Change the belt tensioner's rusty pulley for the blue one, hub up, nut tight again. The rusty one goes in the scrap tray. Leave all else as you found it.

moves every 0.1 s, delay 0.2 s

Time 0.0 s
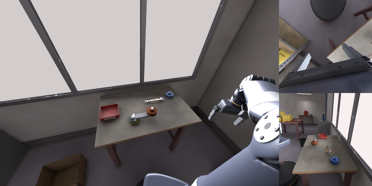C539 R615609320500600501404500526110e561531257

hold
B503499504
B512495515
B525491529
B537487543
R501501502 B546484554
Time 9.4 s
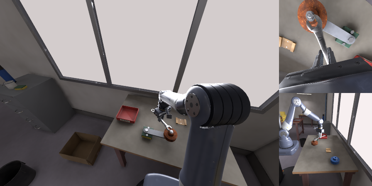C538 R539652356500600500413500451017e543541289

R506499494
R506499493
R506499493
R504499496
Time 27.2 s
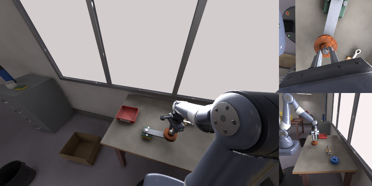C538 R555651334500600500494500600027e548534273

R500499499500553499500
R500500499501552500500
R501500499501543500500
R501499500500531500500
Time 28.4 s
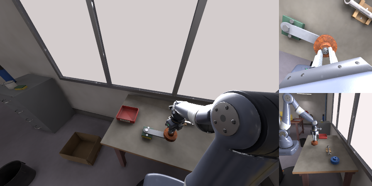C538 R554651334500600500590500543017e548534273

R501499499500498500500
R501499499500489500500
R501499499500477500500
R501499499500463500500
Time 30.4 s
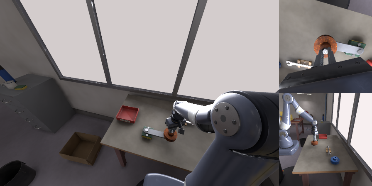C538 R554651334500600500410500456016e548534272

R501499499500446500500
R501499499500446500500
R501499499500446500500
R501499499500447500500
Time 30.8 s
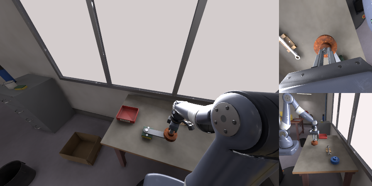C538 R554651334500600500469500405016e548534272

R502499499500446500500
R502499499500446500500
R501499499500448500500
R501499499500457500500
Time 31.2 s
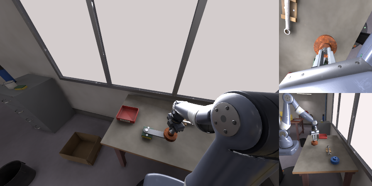C538 R554651334500600500547500412016e548534272

R501499499500469500500
R501499499500483500500
hold
hold
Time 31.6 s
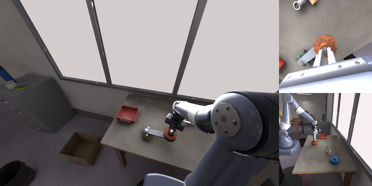C538 R554651334500600500582500443016e548534272

R501499499499500500511
hold
hold
R501500500
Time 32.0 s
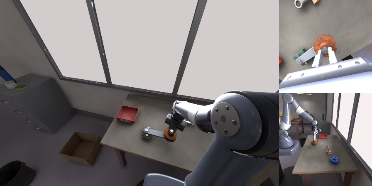C538 R555651334500600499583500444027e548534272

R501500500501502500500
R500500500501512500500
R500499499500523500500
R500500499500537500500
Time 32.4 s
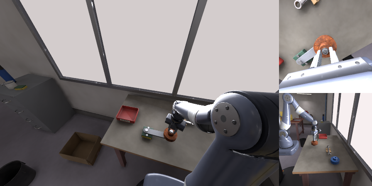C538 R555651334500600500579500438027e548534272

R500500500500548500500
R500500500500553500500
R501499499500553500500
R501499499500554500500
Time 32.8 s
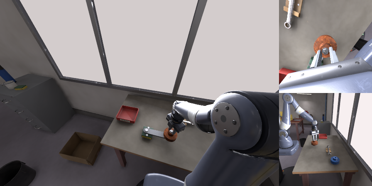C538 R554651334500600500525500403027e548534273

R500500499500554500500
R500500500500554499500
R500500500500554499500
R500499500500554500500
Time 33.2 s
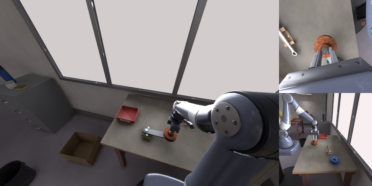C538 R555651334500600500447500415027e548534272

R501499499500554500500
R501500499500554500500
R500500499500554500500
R500500500500554500500
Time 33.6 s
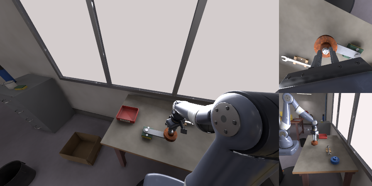C538 R555651334500600500402500479027e548534272

R500499500500554500500
R501499499500554500500
R501499499500554499500
R500500499500553499500
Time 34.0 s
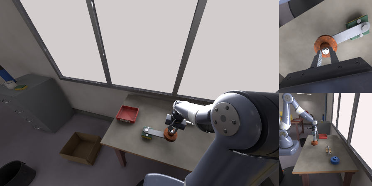C538 R555651334500600500418500557027e548534272

R500500500500553500500
R501500500500553500500
R501500500500554500500
R500500499501554499500
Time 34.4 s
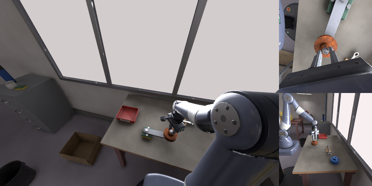C538 R555651334500600500483500599027e548534273

R500499499500554499500
R500499499500553500500
R501500500500552500500
R500500500500543500500
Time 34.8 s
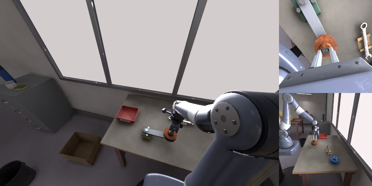C538 R555651334500600500560500580027e548534273

R500499500500531500500
R500499499500516499500
hold
hold
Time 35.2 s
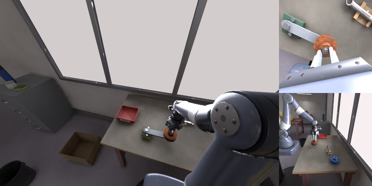C538 R555651334500600500590500544027e548534273

hold
R501500500500500500473
hold
hold
hold
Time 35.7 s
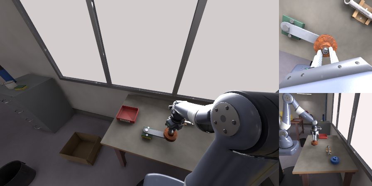C538 R555651334500600499590500543018e548534273

R501500500501494500500
R501500500501483500500
R501500500500470501500
R501500500500457501500
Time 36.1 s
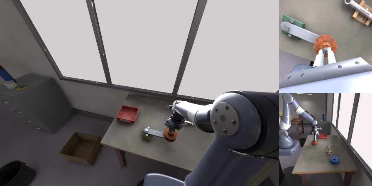C538 R555651334500600500587500550016e548534273

R501500500500448500500
R501500500500446500500
R501500499500447501500
R500500499500446500500
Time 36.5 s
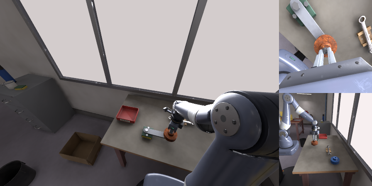C538 R555651334500600500539500592016e548534273

R500500499500446500500
R500500499500446501500
R501500499500446501500
R501500499500446500500
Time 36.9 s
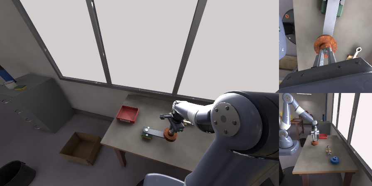C538 R554651334500600500460500592016e548534272

R501500499500446500500
R501500499500446500500
R501500499500447500500
R501500499499446500500
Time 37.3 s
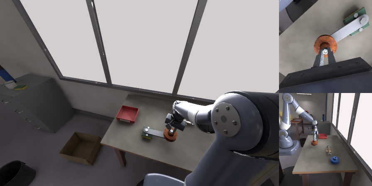C538 R555651334500600500406500535016e548534272

R501500499499446500500
R501500499500446500500
R501500499500446501500
R501500499500447501500
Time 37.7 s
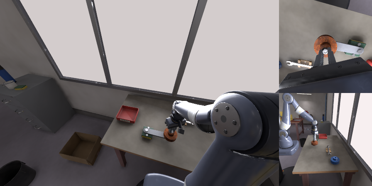C538 R554651334500600500410500456016e548534272

R501499499500446500500
R501499499500445500500
R501499499500445500500
R501499499500447500500
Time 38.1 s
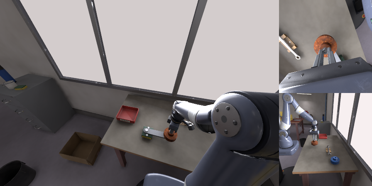C538 R554651334500600500469500405016e548534272

R501499499500446500500
R501499499500446500500
R501500499500451500500
R501500499500463500500
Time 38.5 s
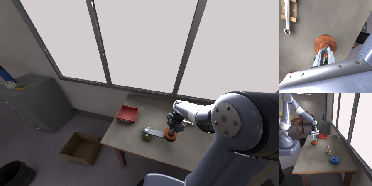C538 R554651334500600500547500412016e548534272

R501500500500476500500
hold
R501500500500498500500
hold
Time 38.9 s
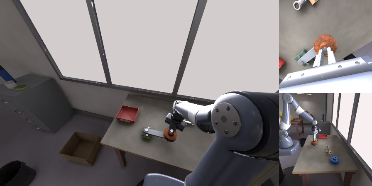C538 R554651334500600500583500444016e548534272

hold
R501500500500500500511
hold
hold
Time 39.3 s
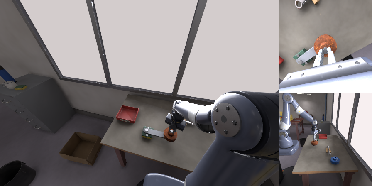C538 R554651334500600500583500444021e548534272

hold
R500499499500506500500
R500499499500517500500
R500500499500530500500
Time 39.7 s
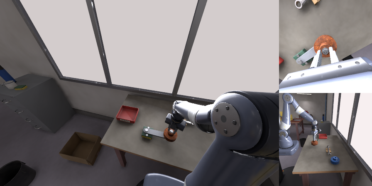C538 R554651334500600500581500441027e548534272

R501500499500543500500
R501500500500551500500
R500499500500554500500
R500499500500554499500
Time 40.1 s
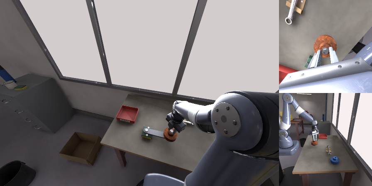C538 R555651334500600500535500406027e548534272

R500500499500553499500
R500500499500554500500
R501500499500554500500
R501499500500555500500
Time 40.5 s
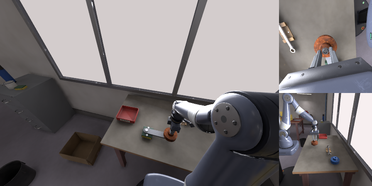C538 R554651334500600500457500410027e548534272

R500499500500554500500
R500500499500553500500
R501500499500553499500
R501500500500554499500
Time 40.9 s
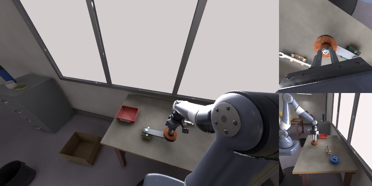C538 R554651334500600500405500470027e548534272

R500499500500554500500
R500499499500554500500
R500500499500554500500
R500500500500553500500
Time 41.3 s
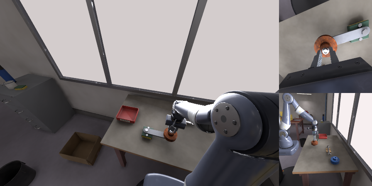C538 R555651334500600500412500548027e548534272

R501500500500554499500
R501500499500554499500
R500500499501554500500
R500499499501554500500
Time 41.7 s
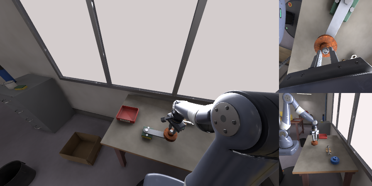C538 R555651334500600499473501596027e548534273

R500499500500553500500
R501500500500554500500
R501500500500553499500
R500499499500548499500
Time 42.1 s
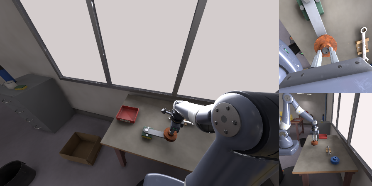C538 R555651334500600500551500586027e548534272

R500499499500538500500
R500500499500524500500
R501500500500510500500
hold
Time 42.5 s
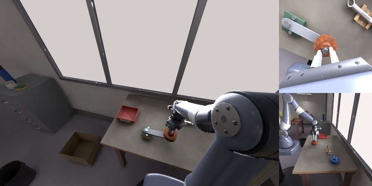C538 R555651334500600500589500545027e548534272

hold
R500500499500500500473
hold
hold
hold
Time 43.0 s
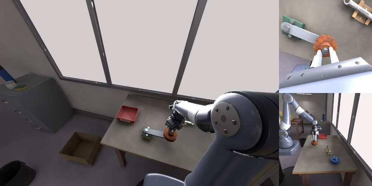C538 R555651334500600500590500543022e548534272

hold
hold
R501499500500498500500
R501499500500489500500
R501499500500477500500
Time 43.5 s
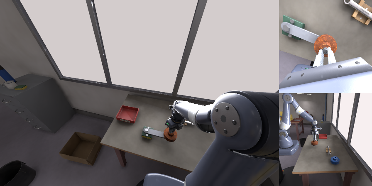C538 R554651334500600500590500544016e548534272

R501499500500462500500
R501499500500452501500
R501499500500448501500
R500499500500446500500
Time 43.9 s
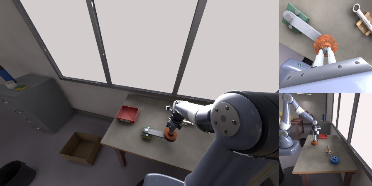C538 R555651334500600500564500577016e548534272

R500499499500445500500
R500499499500446501500
R501499499500446501500
R501499499500446501500
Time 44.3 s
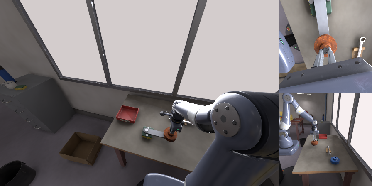C538 R554651334501600500489500599016e548534272

R501499499500447500500
R500499499500446500500
R501499499499446500500
R501499499499446500500
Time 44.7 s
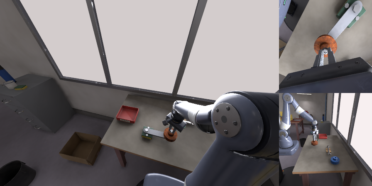C538 R555651334500600501421500561016e548534272

R501499499500447501500
R501499499500446501500
R501499499500446500500
R501499499500447500500
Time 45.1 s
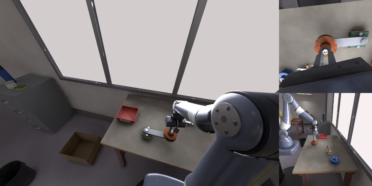C538 R554651334500600500401500485016e548534272

R501499499500447500500
R501499499500446500500
R501499499500446500500
R501499499500447500500
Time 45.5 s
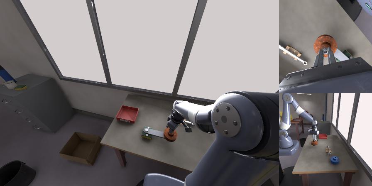C538 R554650334500600500442500418016e548534272

R501499499500446500500
R501499499500445500500
R501499499500446500500
R501499499500448500500
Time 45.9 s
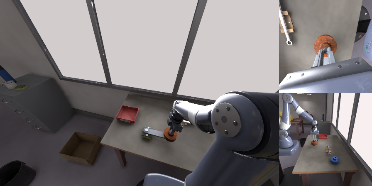C538 R554650334500600500518500402016e548534272

R501499499499458501500
R501499500499469500500
R501499500500484500500
R501499500500494500500
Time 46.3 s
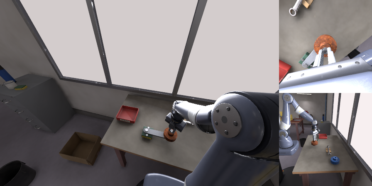C538 R554650334500600500577500436016e548534272

hold
hold
R501499500500501500511
hold
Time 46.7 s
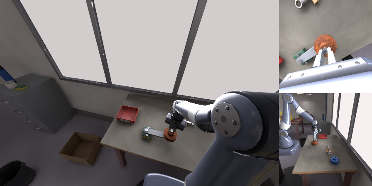C538 R554650334500600499583500444016e548534272

R501500499
hold
R500500499500502500500
R500499500501511500500
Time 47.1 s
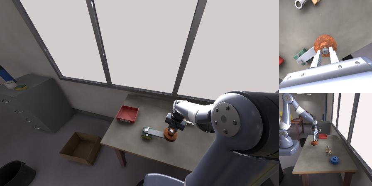C538 R555650334500600499583500444027e548534272

R500499500501523500500
R501500499500537500500
R501500499500548500500
R500500499500552500500
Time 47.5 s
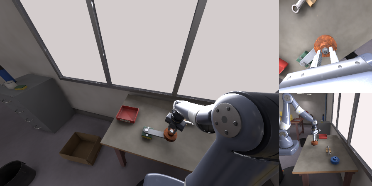C538 R554650334500600500566500425027e548534272

R500499500500553500500
R500499500500554500500
R500500499500554499500
R500500499499554499500
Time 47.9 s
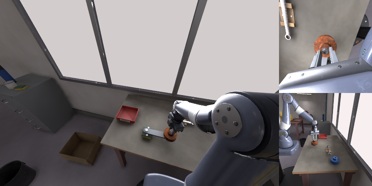C538 R555650334500600500495500400027e548534272

R501500500500554500500
R501500500500553500500
R500499499500553500500
R500499499500554500500
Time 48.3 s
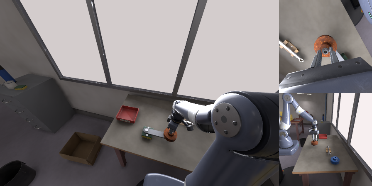C538 R555650334500600500424500435027e548534272

R500500499500554500500
R501500500500553500500
R501500500500553499500
R500499500500555499500
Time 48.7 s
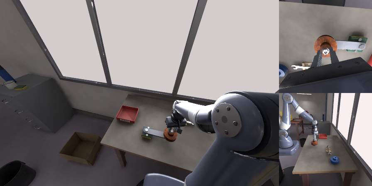C538 R554650334500600500400500509027e548534272

R500499499500554500500
R501500499501554500500
R501500499500554500500
R500499500500553500500
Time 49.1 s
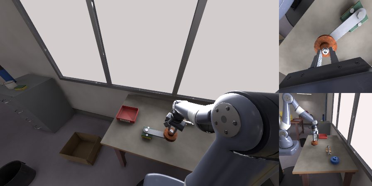C538 R555650334500600500438500578027e548534272

R500499500500554499500
R500500499500554499500
R500500499500553500500
R501500500500554500500
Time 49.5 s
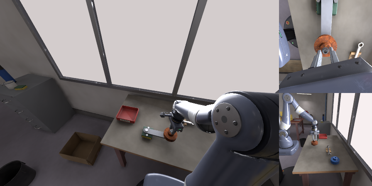C538 R554650334500600500513500599027e548534272

R501500500500552500500
R500500499500543499500
R500499499500531499500
R500499500501516500500
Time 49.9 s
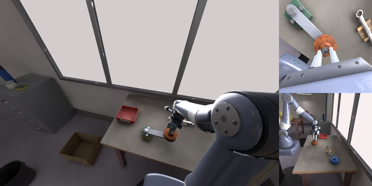C538 R555650334500600499579501561027e548534272

hold
R501500499500501500500
hold
R500500499500500500473
